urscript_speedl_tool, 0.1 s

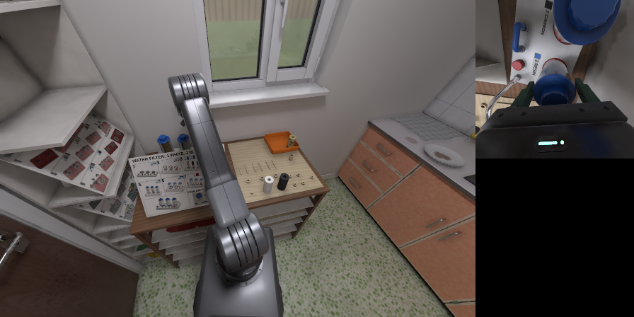R -208 642 771, 0 100 0, -46 0 89, 80. Base. Camera 777, 0 72 69, 100 0 0

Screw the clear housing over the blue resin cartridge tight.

speedl(in_tool([0.000, 0.000, 0.000, 0.00, 0.00, 0.00]), a=5)
rq_move(161)
set_base([0.000, 0.000, 0.00])
